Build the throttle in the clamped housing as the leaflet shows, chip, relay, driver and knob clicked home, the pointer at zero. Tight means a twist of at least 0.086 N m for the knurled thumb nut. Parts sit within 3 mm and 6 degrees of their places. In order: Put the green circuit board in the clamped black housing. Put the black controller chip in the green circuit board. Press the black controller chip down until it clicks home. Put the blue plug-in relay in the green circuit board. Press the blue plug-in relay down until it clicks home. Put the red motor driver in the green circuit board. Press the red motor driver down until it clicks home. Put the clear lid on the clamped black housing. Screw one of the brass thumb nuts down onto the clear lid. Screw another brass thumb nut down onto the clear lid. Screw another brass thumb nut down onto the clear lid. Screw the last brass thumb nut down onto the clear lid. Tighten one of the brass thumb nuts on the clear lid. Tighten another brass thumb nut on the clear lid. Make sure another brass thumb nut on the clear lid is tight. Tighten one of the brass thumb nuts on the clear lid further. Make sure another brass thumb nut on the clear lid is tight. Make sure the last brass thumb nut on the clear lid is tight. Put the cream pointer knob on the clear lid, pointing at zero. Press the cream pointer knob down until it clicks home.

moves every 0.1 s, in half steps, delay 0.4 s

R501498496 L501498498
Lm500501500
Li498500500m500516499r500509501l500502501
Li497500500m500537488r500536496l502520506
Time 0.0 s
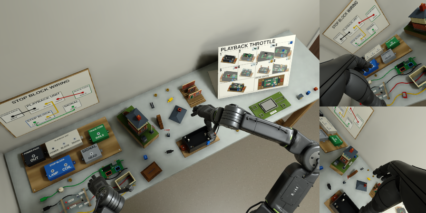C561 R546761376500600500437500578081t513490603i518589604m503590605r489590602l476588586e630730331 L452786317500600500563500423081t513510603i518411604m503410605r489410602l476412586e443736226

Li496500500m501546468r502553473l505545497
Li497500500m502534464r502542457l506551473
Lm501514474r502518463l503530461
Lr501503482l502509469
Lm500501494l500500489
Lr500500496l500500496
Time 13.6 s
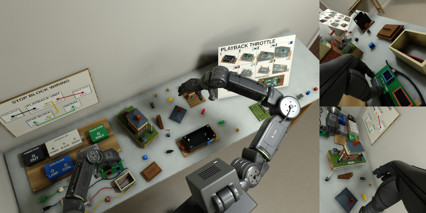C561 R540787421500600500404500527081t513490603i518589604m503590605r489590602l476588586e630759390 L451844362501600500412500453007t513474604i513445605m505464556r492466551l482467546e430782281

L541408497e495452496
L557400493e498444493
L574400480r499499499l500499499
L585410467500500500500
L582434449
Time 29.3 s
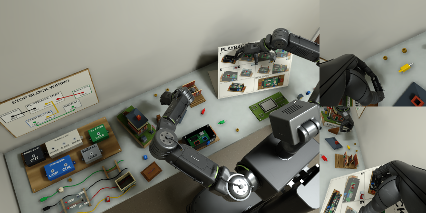C561 R611787473500600500404500528081t513490603i518589604m503590605r489590602l476588586e701759441 L516827435502600499579497439019t513483604i513440605m505463553r492466548l482466544e509759353

L569454462497450497500e581426522
L552466471497466497500e559448513
L530480480498482499500
hold
hold
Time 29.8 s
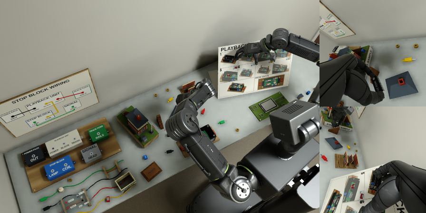C561 R611787473500600500404500528081t513490603i518589604m503590605r489590602l476588586e701759441 L534816427505600500599495487019t513483604i513440605m505463553r492466548l482466544e526737362

hold
L501498498t502487498m500499500r500499499l500499499
B499501500
B495509500
B489522501
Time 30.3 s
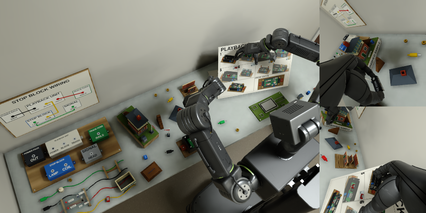C561 R610787473500600500404500528081t513490603i518589604m503590605r489590602l476588586e701759442 L542810422506600500600494506019t513483604i513440605m505463553r492466548l482466544e533730363

B482534502
B479540502
B481537502
B486526502
B494511501
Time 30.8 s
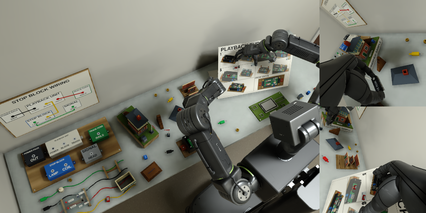C561 R609788470499600499404500528081t513490603i518589604m503590605r489590602l476588586e699759437 L541811419505600499600495506020t514483605i513440605m505462553r492465547l482465543e531730358

hold
hold
hold
hold
hold
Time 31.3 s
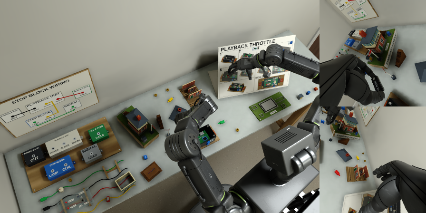C561 R599786450500600501404500527081t513490603i518589604m503590605r489590602l476588586e691759421 L532810399506600501600494506020t514483605i513440605m505462553r492465547l482465543e524730342

hold
hold
hold
hold
hold
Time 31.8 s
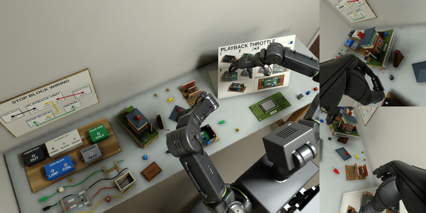C561 R600786452500600500404500527081t513490603i518589604m503590605r489590602l476588586e691759422 L533810401506600500600494506020t514483605i513440605m505462553r492465547l482465543e524730342

hold
hold
L513512492500492500500e517498512
L526528485501484498500e535494522
L544546476501470498500e550496533
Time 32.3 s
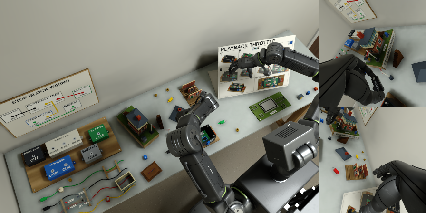C561 R601787453500600500404500527081t513490603i518589604m503590605r489590602l476588586e691759421 L533810401506600500600494506020t514483605i513440605m505462553r492465547l482465543e524730342

L554556471501458498500e537518542
L557562468503452499500e517542544
L554562469503452497500
L547552473501460496500
L537540478501472498500t500487498r499499500
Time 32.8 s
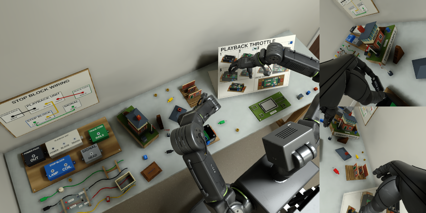C561 R601787452500600500404500527081t513490603i518589604m503590605r489590602l476588586e691759421 L535813400506600501599494512020t514483605i513440605m505462553r492465547l482465543e529729345

L524524485501484498500
hold
hold
L501500496
hold
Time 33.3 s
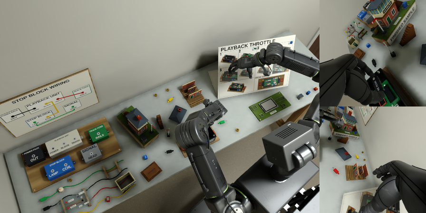C561 R600787452500600500404500527081t513490603i518589604m503590605r489590602l476588586e691759421 L546826394507600504590492542020t514483605i513440605m505462553r492465547l482465543e532736352

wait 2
L499504497e494510504
L497510497501500503500e492516506
L497520497e491524510
L497530497e492530512
L499536497e491536514
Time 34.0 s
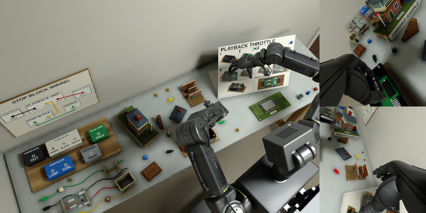C561 R601787452500600500404500527081t513490603i518589604m503590605r489590602l476588586e691759421 L549828393508600505588491547020t513484605i513440605m505462553r491464547l482465543e533737353

L501538498e491538514
L501526496e495526509
hold
L499504496
hold
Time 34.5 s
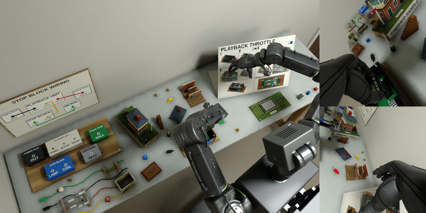C561 R601787452500600500404500527081t513490603i518589604m503590605r489590602l476588586e691759421 L548833393506600505588492546020t513484605i513440605m505462553r491464547l482465543e531742355

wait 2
L501502498
L501506498499498497500
L499510497
L498512499497496497500
L498512499
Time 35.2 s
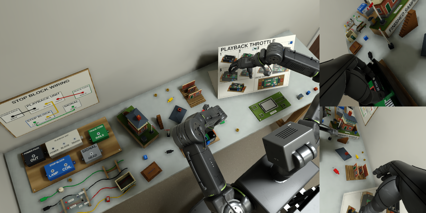C561 R601787452500600500404500527081t513490603i518589604m503590605r489590602l476588586e691759421 L548836393506600505588492546020t513484605i513440605m505462553r491464547l482465543e530745356

L499512497499498497500
L501510496
L501510496
L499508497
L499504497
